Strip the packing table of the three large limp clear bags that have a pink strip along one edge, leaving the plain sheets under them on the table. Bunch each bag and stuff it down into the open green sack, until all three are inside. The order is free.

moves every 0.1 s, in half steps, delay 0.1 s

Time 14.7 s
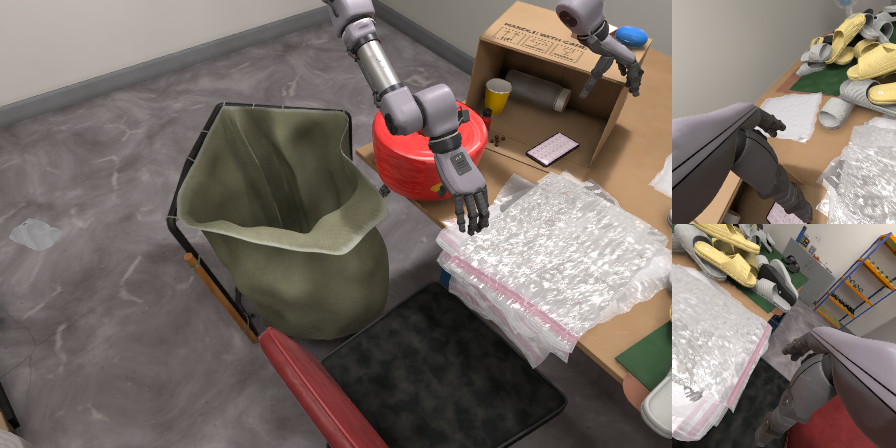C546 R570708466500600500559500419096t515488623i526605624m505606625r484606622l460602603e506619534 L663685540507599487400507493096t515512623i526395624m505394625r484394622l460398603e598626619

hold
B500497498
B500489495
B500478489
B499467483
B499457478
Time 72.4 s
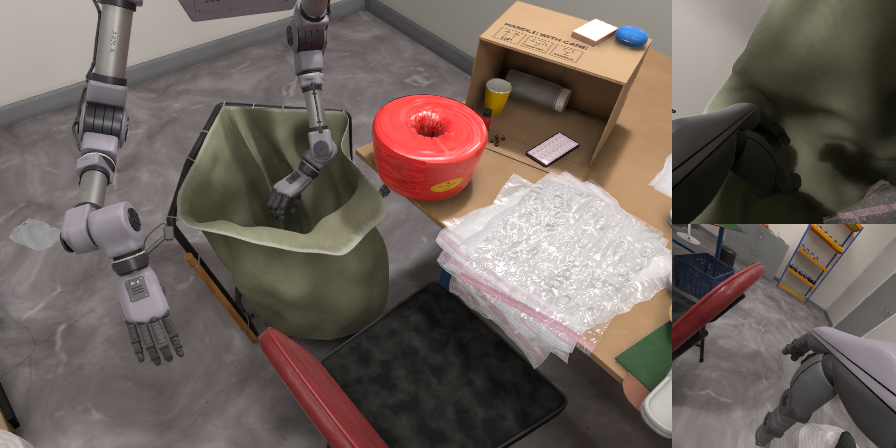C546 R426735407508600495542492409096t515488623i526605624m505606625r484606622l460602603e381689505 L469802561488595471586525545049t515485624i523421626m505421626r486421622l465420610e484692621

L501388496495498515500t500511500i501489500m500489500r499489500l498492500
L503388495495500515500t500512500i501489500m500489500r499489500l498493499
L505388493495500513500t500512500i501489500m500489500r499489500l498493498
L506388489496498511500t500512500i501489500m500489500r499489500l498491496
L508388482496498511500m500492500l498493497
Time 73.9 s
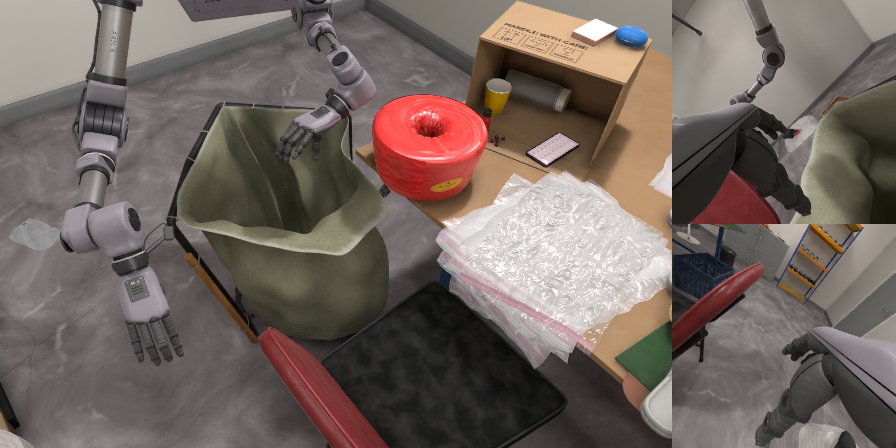C546 R426735407508600495541492409096t515488623i526605624m505606625r484606622l460602603e381689505 L486729531472589464578543545093t515507625i525399626m505399626r484399622l461401605e492688631

L559454415498502498500
L564456417497500497500
L569456422497496495500
L573460429497494495500
L576462436494492493500
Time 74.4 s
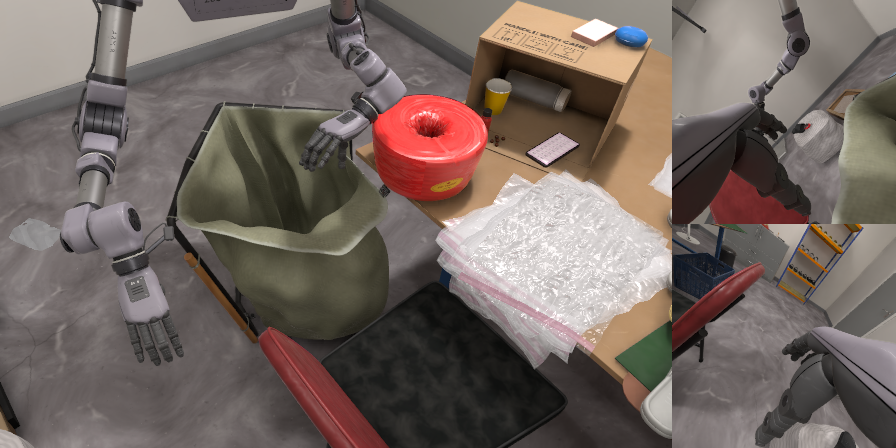C546 R426735407508600495542492409096t515488623i526605624m505606625r484606622l460602603e381689505 L503718510475589463579542546093t515507625i525399626m505399626r484399622l461401605e518697614

L585462440494490489500
L589464446494488489500
L591468449494488489500
L596472452493488487500
L597476458493488487500
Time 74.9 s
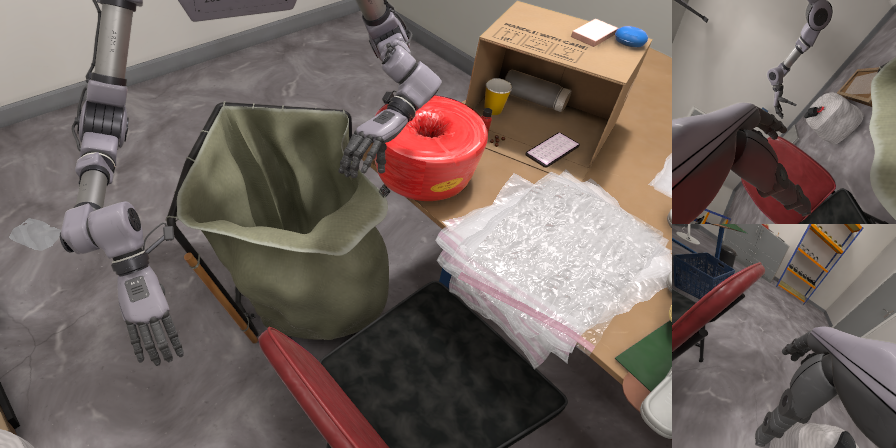C546 R426735407508600495542492409096t515488623i526605624m505606625r484606622l460602603e381689505 L526709496487589456578537551093t515507625i525399626m505399626r484399622l461401605e545690606

L600478460495486489500
L603482463497486488500
L605486465499486488500
L604488469499486488500
L605490473499486488500
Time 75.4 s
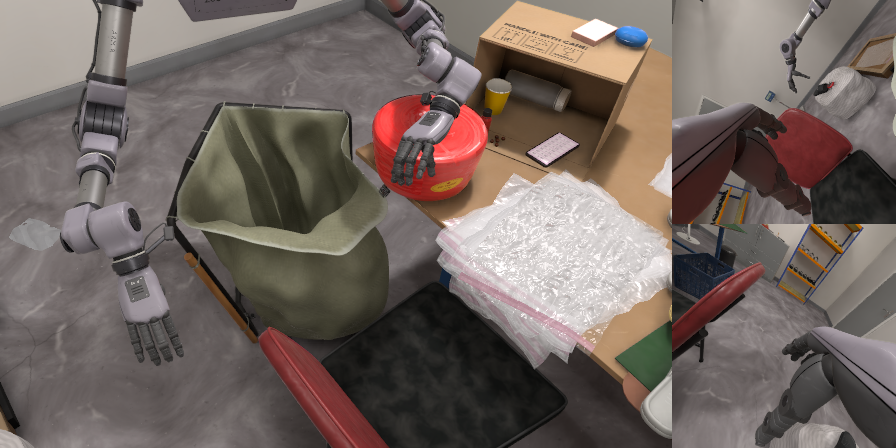C546 R426735407508600495542492409096t515488623i526605624m505606625r484606622l460602603e381689505 L554704486502589454574530560093t515507625i525399626m505399626r484399622l461401605e563678601

L607492477500486490500
L608494479500488490500
L609496482500486490500
L610498486500486490500
L610500490502486489500
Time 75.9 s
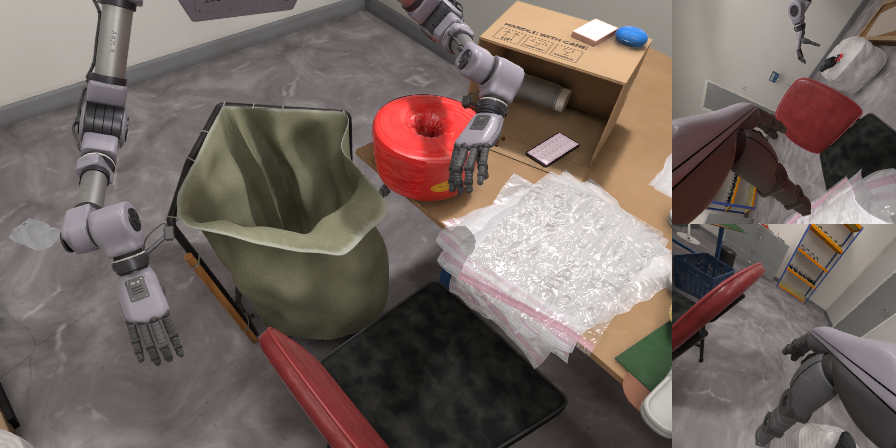C546 R426735407508600495542492409096t515488623i526605624m505606625r484606622l460602603e381689505 L583703481514588455569524568093t515507625i525399626m505399626r484399622l461401605e572670595

L613500492502486491500
L611504494502486491500
L603510496502486491500
L595522496502486491500
L583534494502486491500
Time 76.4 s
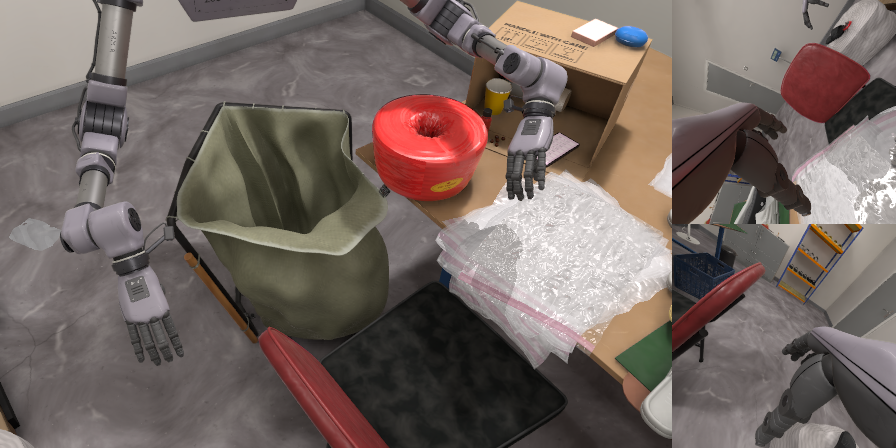C546 R426735407508600495541492409096t515488623i526605624m505606625r484606622l460602603e381689505 L611705479526587459562518577093t515507625i525399626m505399626r484399622l461401605e574668585

L571552495504484491500
L558570495504484491500
L540586497505484493500
L526598498505486493500
L515600501505488493500
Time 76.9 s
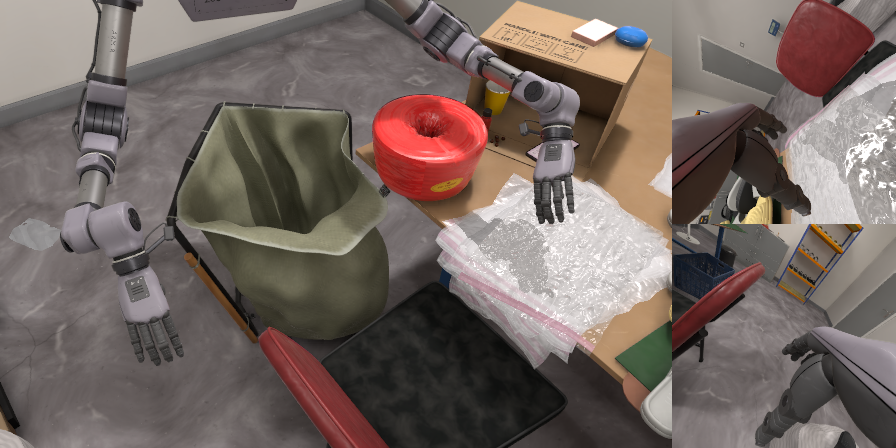C546 R426735407508600495541492409096t515488623i526605624m505606625r484606622l460602603e381689505 L626723479536587466552512585093t515507625i525399626m505399626r484399622l461401605e569674573

L506596501505490495500
L502582502503492495500
L500568500501494496500
L500556502502496498500
L500540500
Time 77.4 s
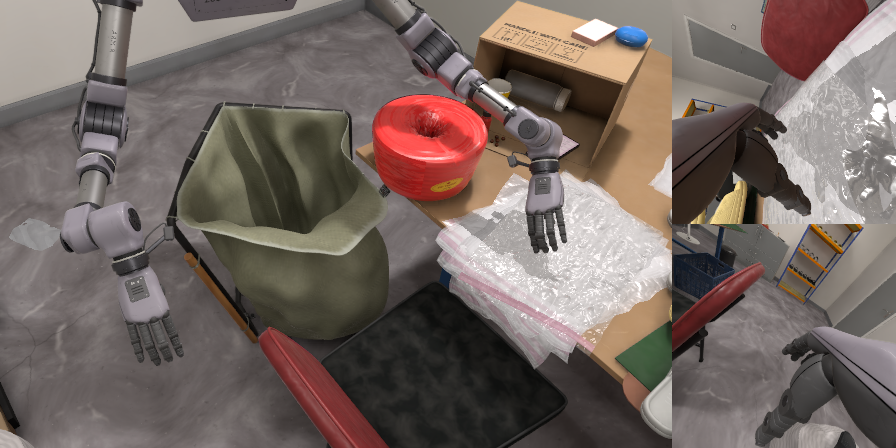C546 R426735407508600495541492409096t515488623i526605624m505606625r484606622l460602603e381689505 L627743479541586470547508588093t515507625i525399626m505399626r484399622l461401605e563678564

L500528500
L500516500
L500512500
L498508500
hold
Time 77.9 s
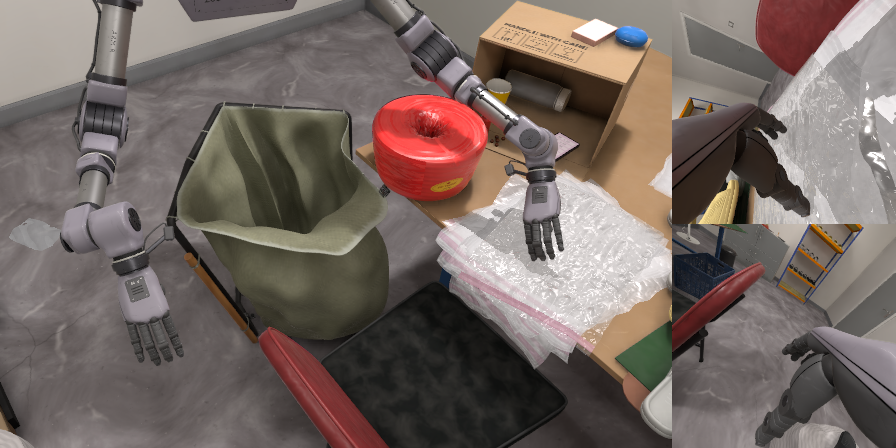C546 R426735407508600495541492409096t515488623i526605624m505606625r484606622l460602603e381689505 L627747479541586471546507588094t514508624i525400626m505399626r484399622l461401605e562677561

L498506502
hold
Lt503499500i500499500
hold
hold
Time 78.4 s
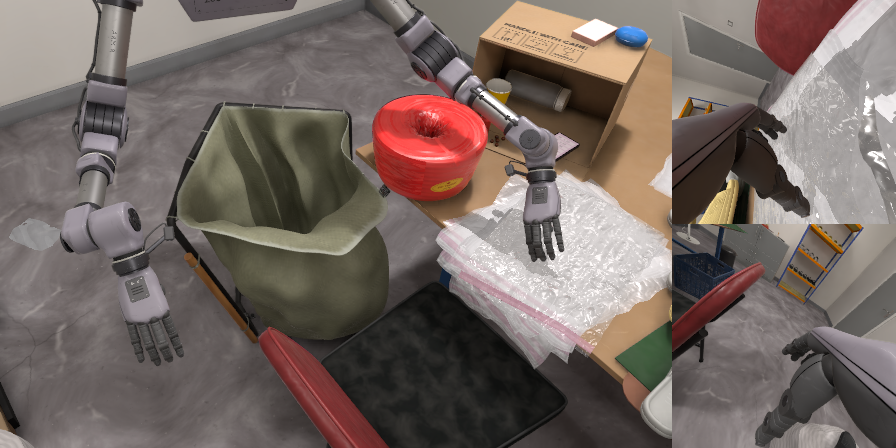C546 R426735407508600495542492409096t515488623i526605624m505606625r484606622l460602603e381689505 L627747479542586471546507588094t514508624i525399626m505399626r484399622l461401605e562677561

Li500500499
Lt503499500
Lt502496501m500502500r500501500l500502501
Li500504500m500503500r500503500
L496506501t501488502i499507502m500502500r501506500l501505502
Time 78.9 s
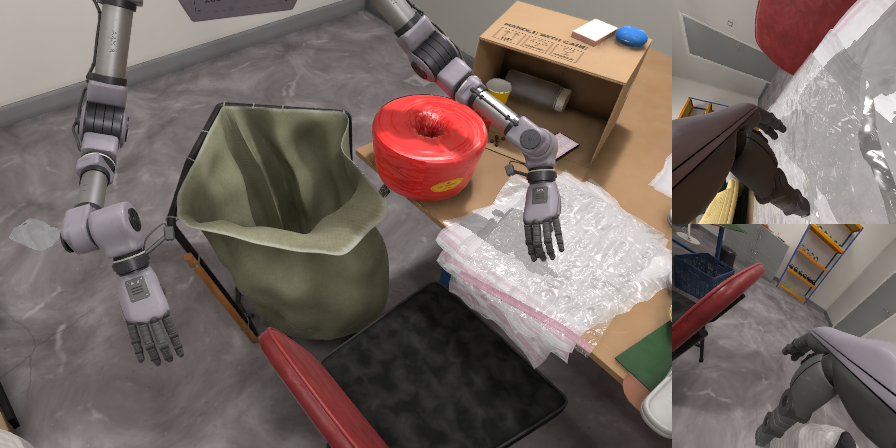C546 R426735407508600495542492409096t515488623i526605624m505606625r484606622l460602603e381689505 L627747479542586471546507588093t514508624i525399625m505401626r484400622l461403606e562677561

L496506501t502475502i499513502m500505500
Lt503462500i499518502m500508500r500504500
L497506503497502503500t504465498i499518501m500509500r500502500l500502501
Lt504474495i499516499m500509499r500505500l501504502
Lt503481493i498520496m500516498r501508500l501507502
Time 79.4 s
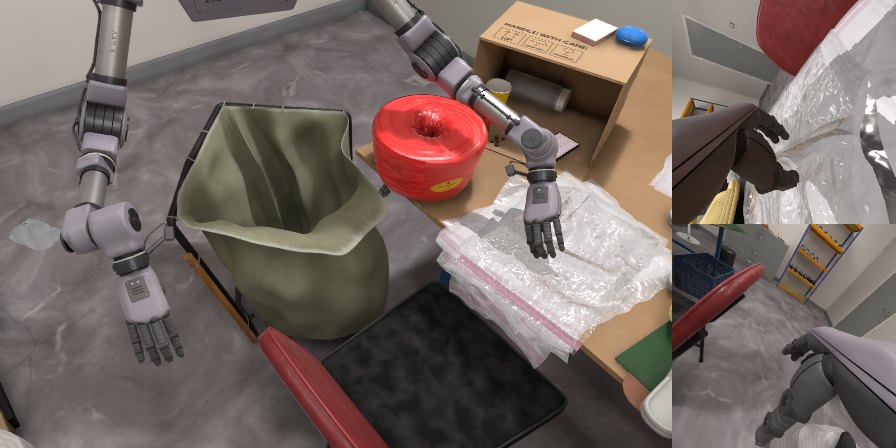C546 R426735406508600495541492409096t515488623i526605624m505606625r484606622l460602603e381689505 L627747479541586469547509588041t515470624i524417627m505411625r485407622l462408608e563677561

Lt502491496i499515497r501508500l501505501
L497506505500500500500t500505501i500506499m500506500
Lt499516504i500498501m500501501r501507500l501507500
Lt499525504i501491501m500496501r500504500l501505500
L498506502500502502500t500517503i500497501m500502501r501508500l501507501
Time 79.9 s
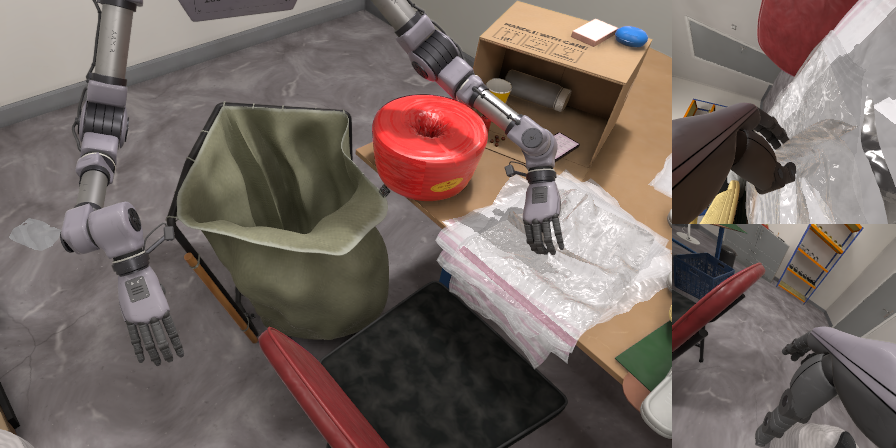C546 R426735407508600495542492409096t515488623i526605624m505606625r484606622l460602603e381689505 L627747479541586469547510588036t515474623i523426625m505422625r486418622l465418609e563677561

Lt500515501i500495500m500499500r500503500l501503500
Lt501505501i500501500m500502500
L497506505500500500500t502499500r500503500l501504500
L497506505498500500500t502490499i500506499m500503499r501506500l501507500
Lt503479496i499511498m500505499r501507500
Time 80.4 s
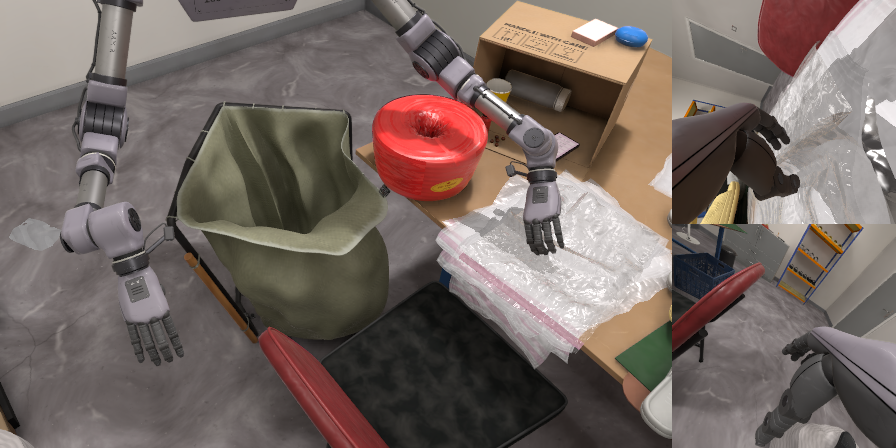C546 R426735407508600495542492409096t515488623i526605624m505606625r484606622l460602603e381689505 L627747479540586468548510587042t513481624i523424625m505423625r487424622l466424610e563676561

L497506503498500502500t504469492i499516497m500508499
Lt504472491i499515497m500508499r500504500l501503500
Lt503481493i499514497m500508499r500505500l501504500
L501504504500502500500t502488495i499513497m500508498r501507499l501506500
Lt501490497i499510498m500508499r501507499l501506500
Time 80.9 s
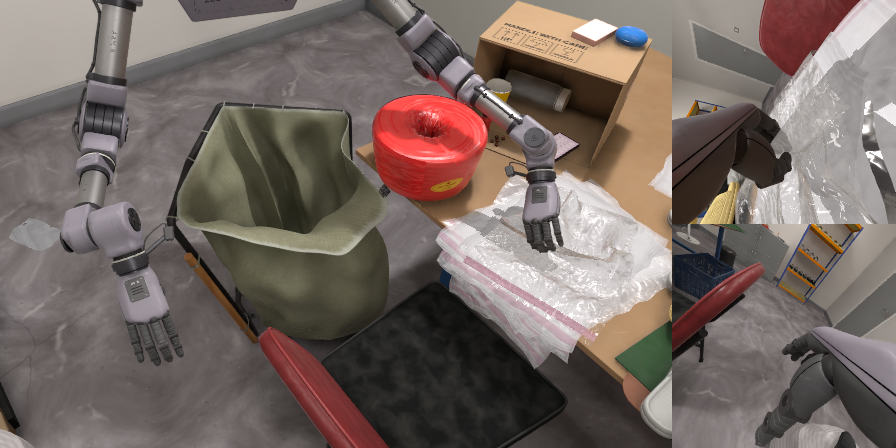C546 R426735407508600495542492409096t515488623i526605624m505606625r484606622l460602603e381689505 L627748479539586467548512587002t517453617i522439623m505432624r487432622l467431610e563676561

Li499510497m500508498r501506500l501505500
L498504502500500502500t501489496i499511497m500507498r500505500l501504500
L498504502498500502500t501488495i499512496m500508498r500505500l501504500
L498504502r500505499
Lt502487494i499513496m500507498
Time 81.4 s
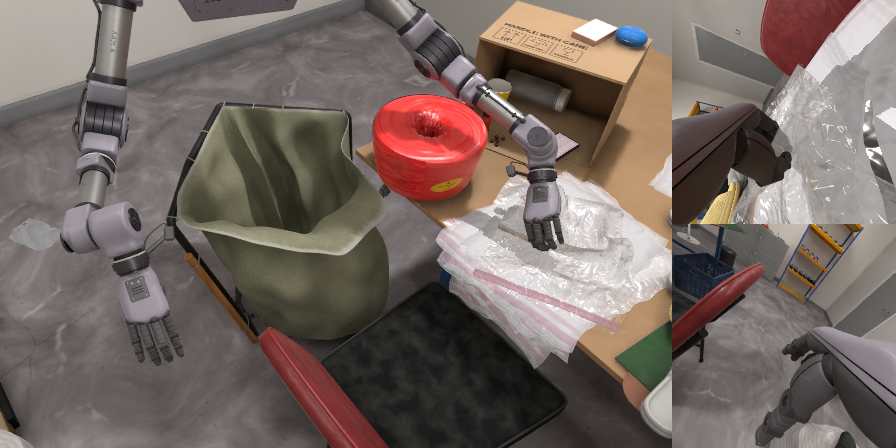C546 R426735407508600495542492409096t515488623i526605624m505606625r484606622l460602603e381689505 L627748479539586466548513586000t517453618i522439624m505437624r488437622l469438610e564675560

Lm500507498r500504499l500502500
Lt502486494
Li499514495m500507498r500504499l500502500
L497504503t502485493i499515495m500508497r500504499
L497498503l500501500
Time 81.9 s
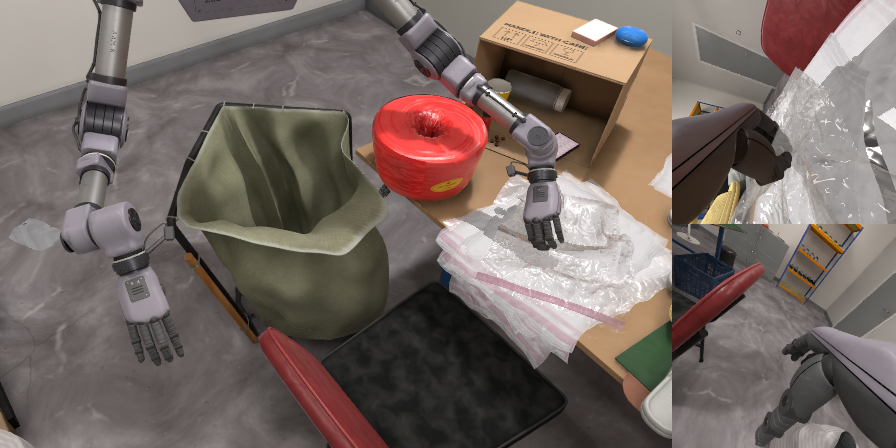C546 R426735407508600495542492409096t515488623i526605624m505606625r484606622l460602603e381689505 L627747479539586466549513586000t517453619i522440625m505438625r488439622l469441609e564675561

L498490502r500504500l500501500
L500474500t502484492i499516494l500501500
L500456498t502483492m500507497r500503500l500501500
L500436498502502500500r500503499l500501500
L500422498l500501500
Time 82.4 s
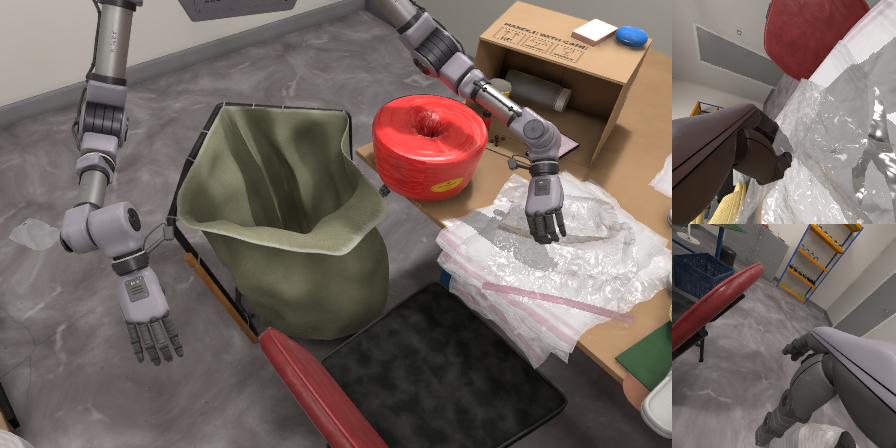C546 R426735407508600495542492409096t515488623i526605624m505606625r484606622l460602603e381689505 L627739479538586466549512586000t517453620i522439625m505439624r488442622l470442609e565677567

L497408497502504502500t502483491i499517493m500508497r500503499l500501500
L491404498502508502500l500501500
L485402499498510502500
L484406501497512505500
L482416502497512507500i499518493
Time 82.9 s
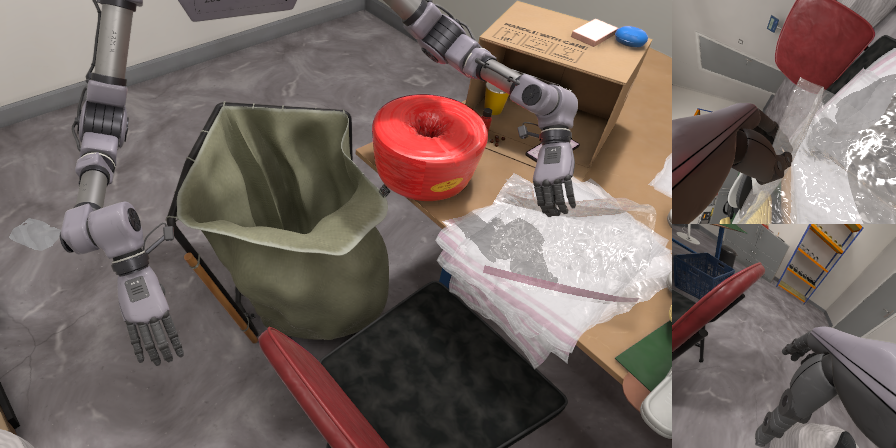C546 R426735407508600495542492409096t515488623i526605624m505606625r484606622l460602603e381689505 L624715479535587464554513583000t517453620i522439625m505440624r488443622l470443609e571672577

L486430501497512505500
L490452500497508503500t502482491
L494472501498504502500
L496486499498502502500
Ll500501500
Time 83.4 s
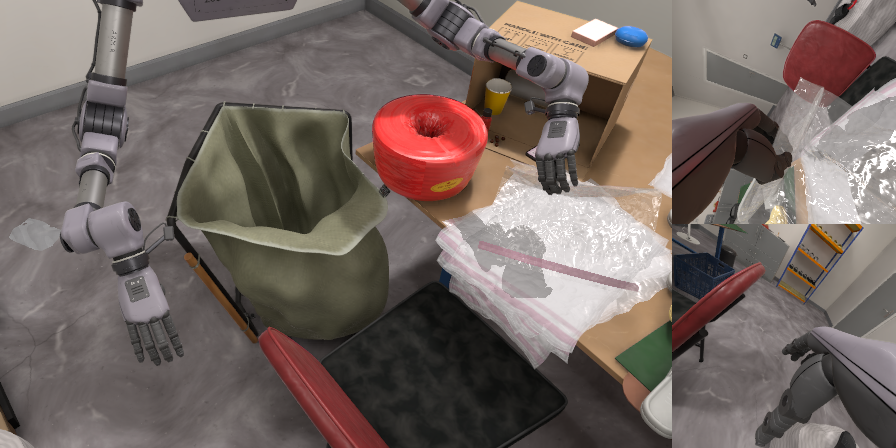C546 R426735407508600495542492409096t515488623i526605624m505606625r484606622l460602603e381689505 L621703479530587461559516579000t517453620i522439625m505440624r488443622l470443609e575667580

L500500500
hold
Lr500503499
hold
hold
hold
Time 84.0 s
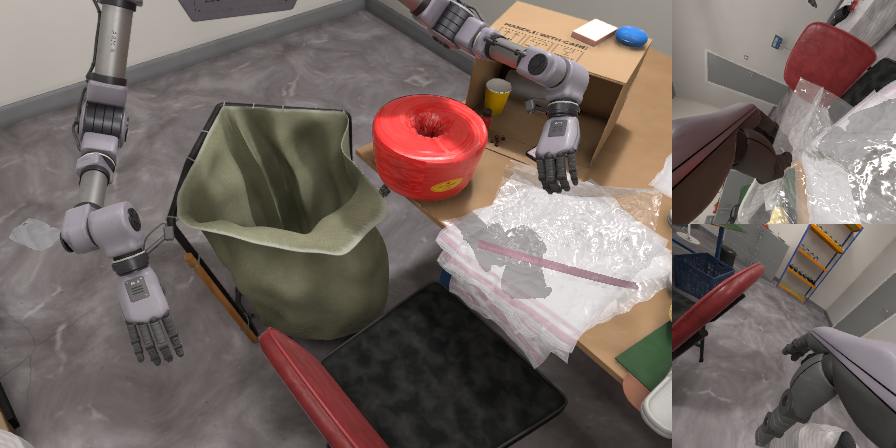C546 R426735407508600495542492409096t515488623i526605624m505606625r484606622l460602603e381689505 L621703479530587460559516579000t517453620i522439625m505440624r488443622l470444609e575667580

hold
hold
hold
hold
hold
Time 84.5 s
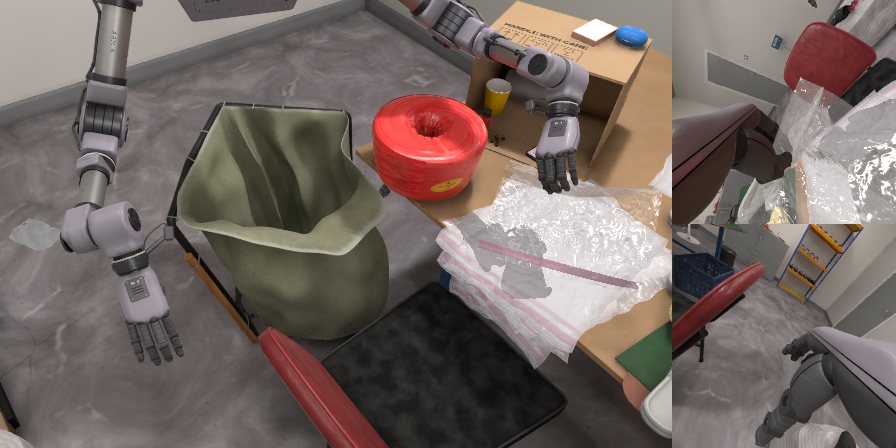C546 R426735407508600495542492409096t515488623i526605624m505606625r484606622l460602603e381689505 L621703479530587460559516579000t517453620i522439625m505440624r488443622l470444609e575667580

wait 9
L498500500
L492500500
L482500500500502502500
L464498502500506502500
L447498503499508504500
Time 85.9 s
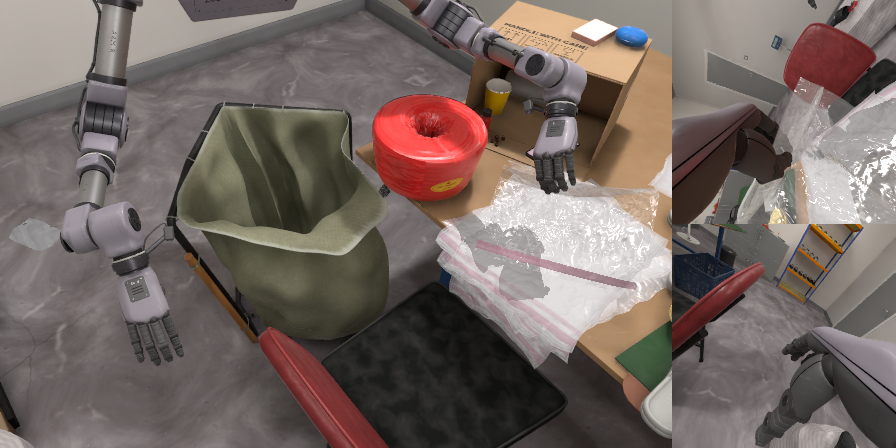C546 R426735407508600495542492409096t515488623i526605624m505606625r484606622l460602603e381689505 L619703479529587460560516579000t517453620i522439625m505440624r488443622l470444609e575667582

L427500504499508504500
L413500505499510506500
L401498505497512507500
L393498505498514509500
L387500508498514509500
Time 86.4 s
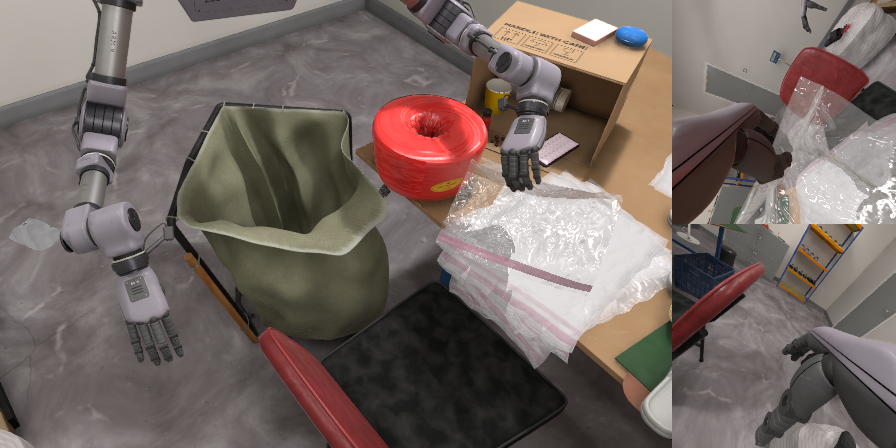C546 R426735407508600495542492409096t515488623i526605624m505606625r484606622l460602603e381689505 L597703480521588457566520573000t517453620i522439625m505440624r488443622l470444609e573669592

L385500509498514511500
L384502513498514511500
L387504516498514511500
L388506520500516510500
L391508524501514512500
